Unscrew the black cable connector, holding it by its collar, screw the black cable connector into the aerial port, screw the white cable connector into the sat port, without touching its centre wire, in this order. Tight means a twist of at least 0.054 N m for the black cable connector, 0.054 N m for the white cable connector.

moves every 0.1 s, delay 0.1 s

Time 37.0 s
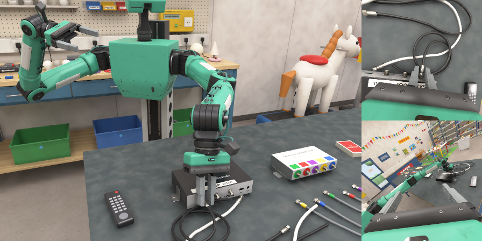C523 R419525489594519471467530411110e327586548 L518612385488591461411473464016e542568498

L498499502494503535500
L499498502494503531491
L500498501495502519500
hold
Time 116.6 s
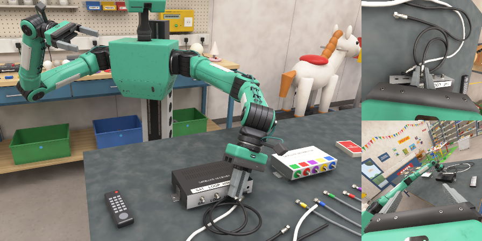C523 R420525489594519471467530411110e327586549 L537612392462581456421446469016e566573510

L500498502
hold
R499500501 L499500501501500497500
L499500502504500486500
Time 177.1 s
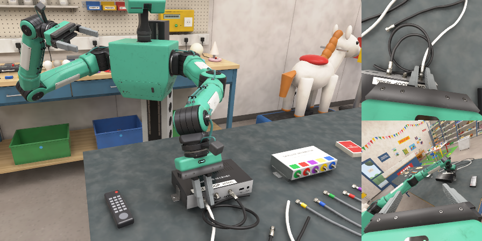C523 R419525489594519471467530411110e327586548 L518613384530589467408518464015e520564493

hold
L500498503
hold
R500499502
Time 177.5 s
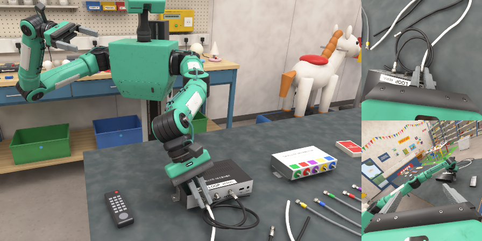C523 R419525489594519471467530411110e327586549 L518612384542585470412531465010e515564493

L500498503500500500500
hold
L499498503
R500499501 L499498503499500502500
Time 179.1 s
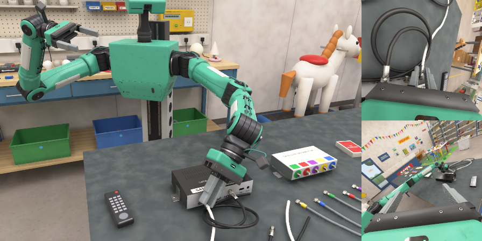C523 R419525489594519471467530411110e327586549 L518612385453574452429436472015e555577504

L499500502503499486500
L499499502505498473500
L500497502506497467500
L500497502507497465500
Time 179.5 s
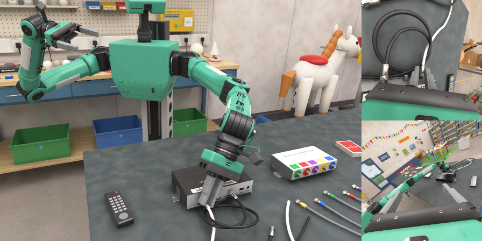C523 R420525489594519471467530411110e327586548 L518613385473586456416457467015e548570500

L501498502507498464500
L500498502507499464500
L501498502507500464500
L500497502506501467492
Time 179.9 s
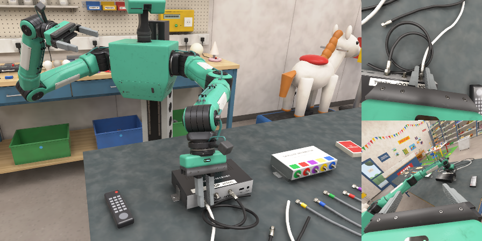C523 R419525489594519471467530411110e327586548 L518613385519592466407506463015e525564494

L499496503503501478500
L500497504501500491500
hold
L500498504500500503500
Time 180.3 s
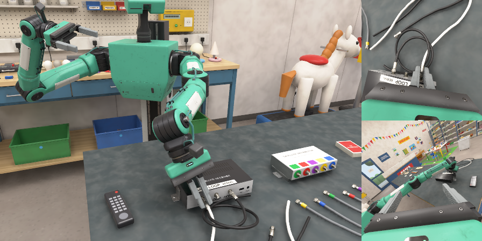C523 R419525489594519472467530411110e327586548 L518612384542586470412531465010e513564493

R500499502 L499499504497500514500
L499499504495499527500e554499505
L499500504494500534500e559504507
L499500504494500535500e552512511
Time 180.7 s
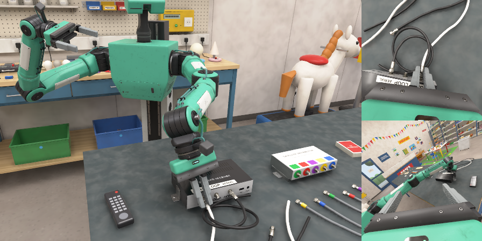C523 R420525489594519471467530411110e327586549 L518612384519592465407506463010e533564495

L498499504494501535500e545518511
L498499503494502535500e538523514
R499499501 L498499503494503534500
L498499503494502532505
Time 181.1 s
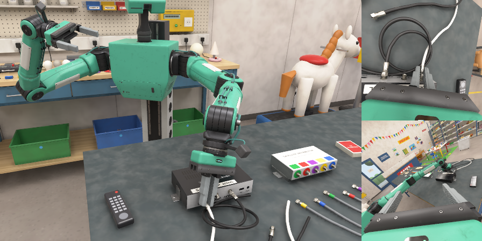C523 R420525489594519471467530411110e327586549 L518612384473585455416456467010e551572502

R498499502 L499498503496501520500
L500499503499500505500
L498500502503500487500
L499500502506498473500
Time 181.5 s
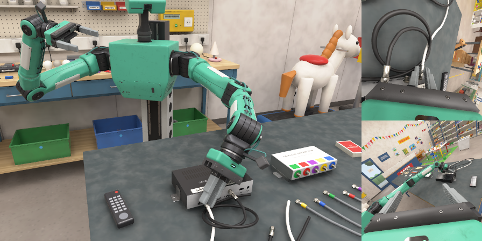C523 R419525489594519471467530411110e327586549 L518612385454574451428436471015e555577504

L499498502507497466500
L501497502507498465500
L501498502507499464500e448478484
L501498502506499464500
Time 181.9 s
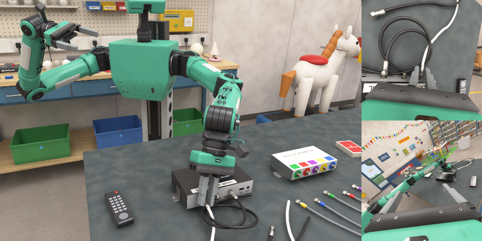C523 R419525489594519471467530411110e327586549 L518613385495592461409480464015e538566497

L500497502506500464500
L500497502506500466492
L500497503504500478500
R500499501 L499497503501500491500
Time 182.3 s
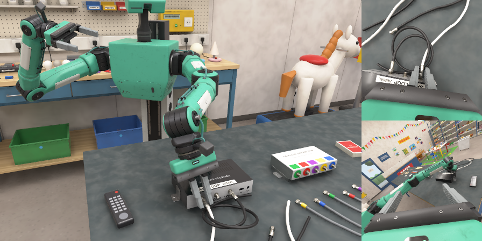C523 R419525489594519471467530411110e327586549 L518612384539587470411528465011e514563493

hold
L500498504499500502500
L500499503497500514500
L499499503495499527500
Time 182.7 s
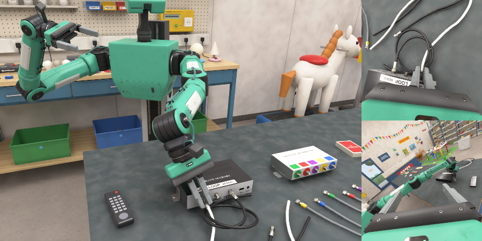C523 R419525489594519471467530411110e327586549 L518612384540587470411529465010e519563493

L499499503494500534500
L499499503493500535500e554511510
L499499503493501535500
L498499503494502535500
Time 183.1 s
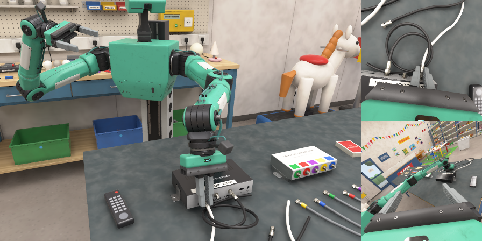C523 R419525489594519471467530411110e327586549 L518612384502592461408487464010e538565497

L498499503494502534500
L498499503494502532510
L499498503496502520505
R498499502
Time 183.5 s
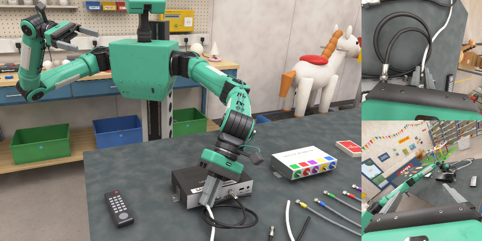C523 R420525489594519471467530411110e327586549 L518612384455575452428437471019e555577504

L499500502500500501500
L499500502501500498500
L500500502503499486500
L500500502506498473500e475475488
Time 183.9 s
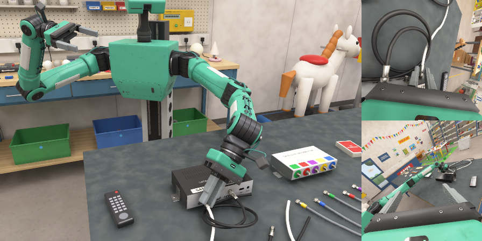C523 R419525489594519472467530411110e327586548 L518612385455575452427438471015e553576503

L499498502507497466500
L500497502506497465500
L501497502506498465500
L502498502507499465500
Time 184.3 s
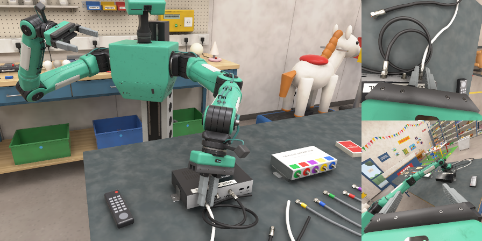C523 R419525489594519471467530411110e327586548 L517613385490591459410475465015e543567498

L500497502507500464500
L499497502506501466492
L499497503504501478500
hold
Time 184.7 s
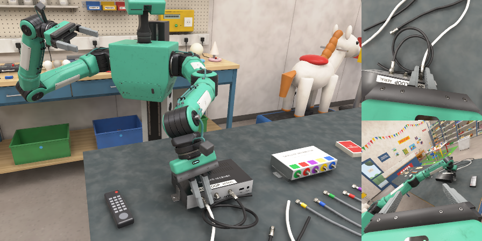C523 R419525489594519471467530411110e327586548 L518612384539587470411528465011e514564493

R502499502 L500499504500500499500
L500499504499500503500
L500500504497500514500
L499501504495499527500e554497505
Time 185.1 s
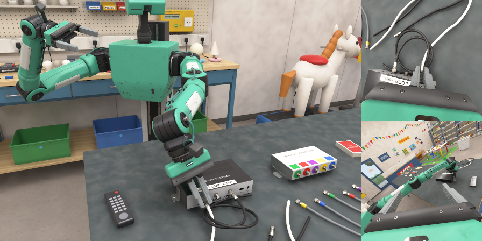C523 R419525489594519471467530411110e327586548 L518612384539587470411528465010e519563493

L500501504494499534500e558503507
L499501504494500535500
L498501503494501535500
L498500503494502535500
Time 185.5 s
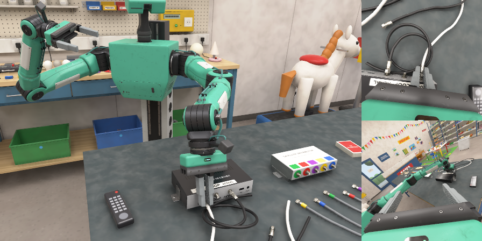C523 R419525489594519471467530411110e327586549 L518612384496591460409480464010e544567498

L498500503494503534500
L498500503494503532510
R498499502 L498499503496502520505
L500499502499500505500
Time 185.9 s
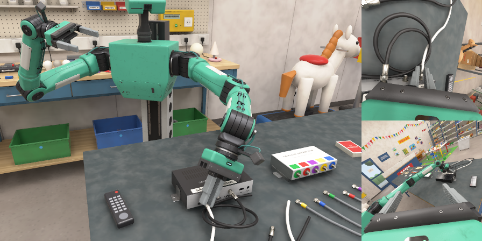C523 R420525489594519471467530411110e327586549 L518612384455575452427437471020e555577504

L499500502503499487500
L499500502506498473500
L499498502507497467500e464470484
L501497502507497465500
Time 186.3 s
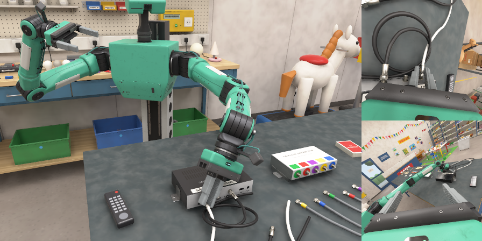C523 R419525489594519472467530411110e327586549 L517613385473586456416457467015e547570500

L502497502506499464500
L500498502506500464500
L500498502506500465500
L499497502506500467492
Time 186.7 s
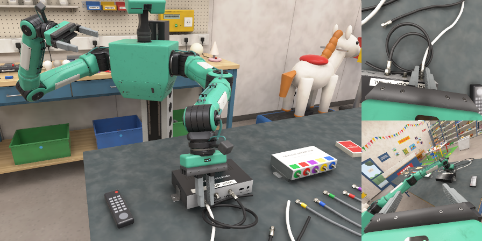C523 R419525489594519471467530411110e327586548 L518613385514592464407500464015e533564495

L499496503504500478500
hold
hold
R502498502 L502500504
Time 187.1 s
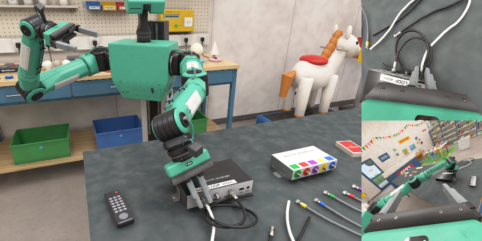C523 R419525489594519471467530411110e327586549 L518612384542586470412531465015e514563493

hold
hold
L500500503
hold
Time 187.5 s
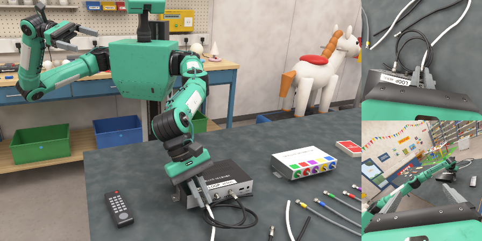C523 R419525489594519471467530411110e327586549 L518612385542586470412531465011e514563493

hold
hold
L500501503498500514500
L500501503495499528500
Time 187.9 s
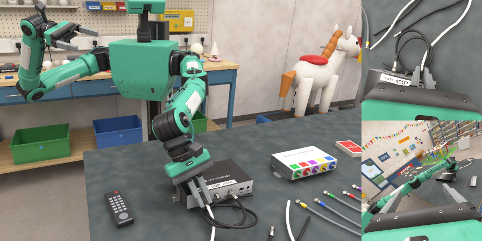C523 R419525489594519472467530411110e327586548 L518612385541586470411530465010e518563493

L500502503494500535500
L500501503494500535500e553510510
L499501503494501535500
L498501502494502534500
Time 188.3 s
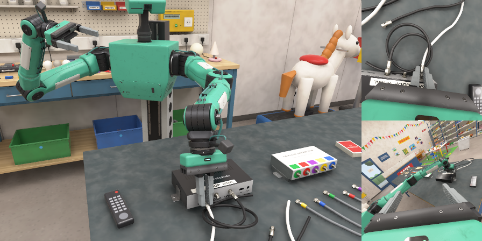C523 R419525489594519471467530411110e327586549 L518612385496592460409480464010e544567498

L498501502494502534500
L498500502494502532510
L499499502496502520505
L500499502499501505500
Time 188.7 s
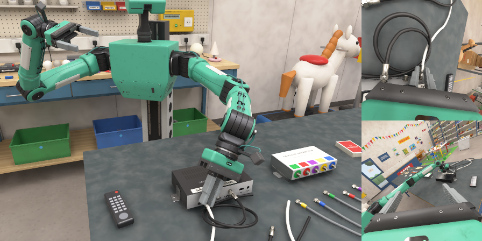C523 R420525489594519471467530411110e327586549 L518612384454575452427438471018e554577503

R498499502 L498499502502499487500
L499499503505498473500
L499497502507497466500
L500497502507497465500
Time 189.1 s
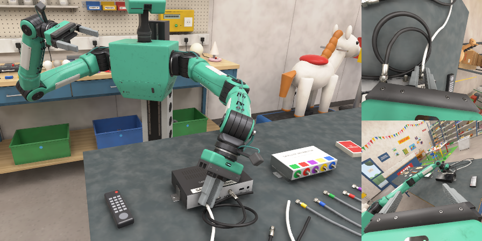C523 R419525489594519471467530411110e327586549 L518613385473586456416457467015e547570500

L500498502507498465500
L501498502506499464500
L501497502506500464500
L500496502506501467492
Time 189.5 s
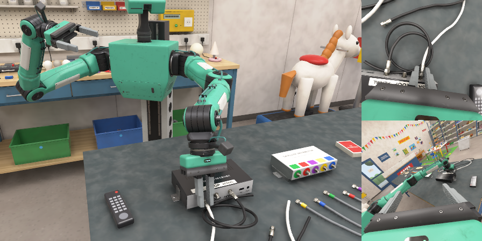C523 R419525489594519471467530411110e327586548 L518613385519592466407506463015e526564494

L499497503504500478500
L499497504
hold
R502499502 L500499504500500503500
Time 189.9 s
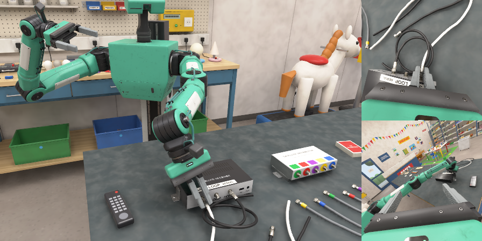C523 R419525489594519472467530411110e327586548 L518612384542586471412531464010e513564493

L500500504497500514500e529497500
L499500504495500527500
R501499501 L500500504494500534500
L499500504494500535500
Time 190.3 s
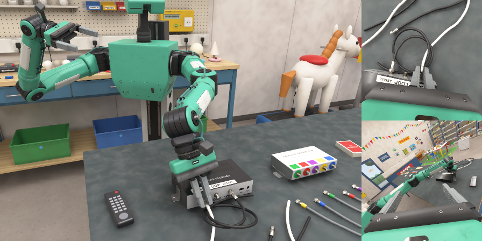C523 R419525489594519471467530411110e327586548 L518612384519592466407506463010e532563495

L498500504494501535500
L498500503494502535500
L498499503494503535500
R498499502 L498499503494503532510
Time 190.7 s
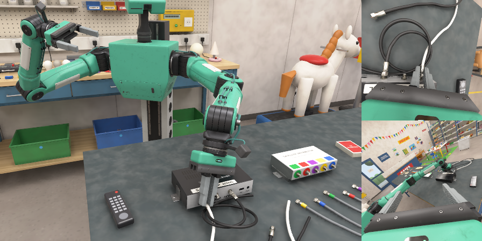C523 R420525489594519471467530411110e327586548 L518612384473585456416456467010e551573501

L499498503496502520505e510516506
hold
hold
L500500502501499497500
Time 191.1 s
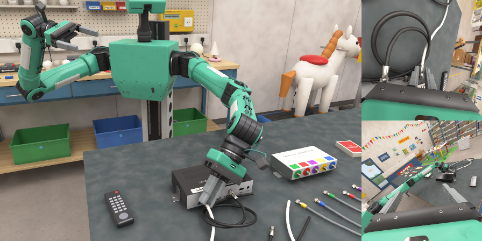C523 R419525489594519471467530411110e327586549 L517612385452574452429436472015e554577504

L500501502503498486500
L500500502505498474500
L499498502507498467500
L499497502507498465500
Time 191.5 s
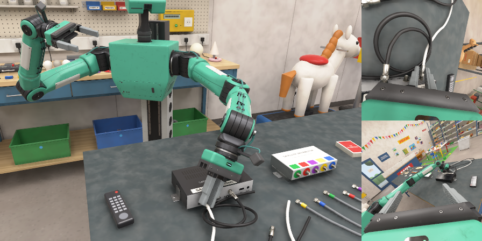C523 R420525489594519471467530411110e327586549 L518613385468583455419451468015e551573502

L500497502506498464500
L501497502506499464500
L500497502506500464500
L499497502506500467492
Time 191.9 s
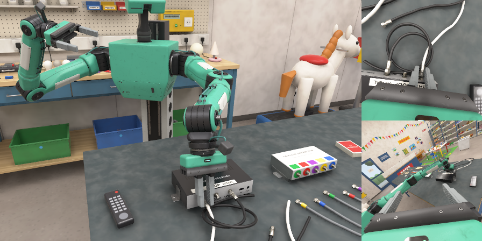C523 R419525489594519471467530411110e327586549 L518613385519592466407506464015e526564494

L499497503504500478500
R500499501 L499497504
hold
R502499502 L500499504499500503500
